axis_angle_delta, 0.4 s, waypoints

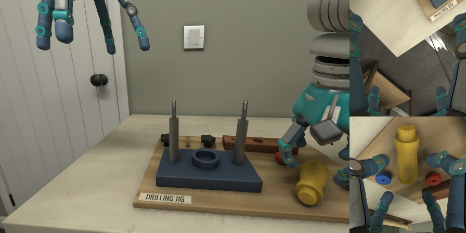R 378 -244 79, 20 -23 -95, 98 -5 21, 64, tips 0 -38 123, 39 0 123, 0 39 123, -39 0 123. L 432 101 250, 0 0 -100, 0 -100 0, 126, tips 0 73 123, 73 0 123, 0 -73 123, -73 0 123. Base. Camera 170 -5 214, 95 -5 -30, -5 -100 0

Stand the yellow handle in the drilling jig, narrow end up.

right position: -0.3 0.2 -4.5; rotation: 0.32 -0.23 -0.92 0.2; gripper: 6.4; thumb: 0.0 0.0 0.0; index: 0.0 0.0 0.0; middle: 0.0 0.0 0.0; ring: 0.0 0.0 0.0
left position: 0.0 0.0 0.0
base: 0.0 0.0 0.0
